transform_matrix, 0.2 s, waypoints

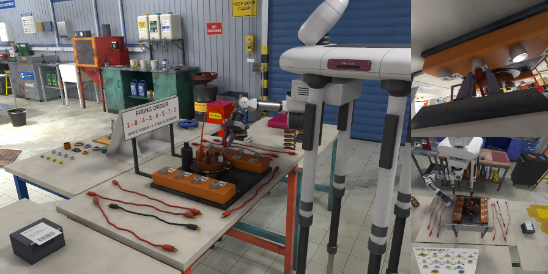R 601 75 107, -1 62 -79, -100 -2 0, 28. Base. Camera -422 1271 662, 66 -68 -31, -72 -69 -4
matrix: 0.015 -1.000 -0.014 0.601 -0.785 -0.020 0.619 0.075 -0.619 0.001 -0.785 0.107; gripper: 0.028
base: 0.000 0.000 0.000

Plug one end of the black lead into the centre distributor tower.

matrix: -0.017 -1.000 -0.025 0.597 -0.798 -0.002 0.602 0.055 -0.602 0.030 -0.798 0.126
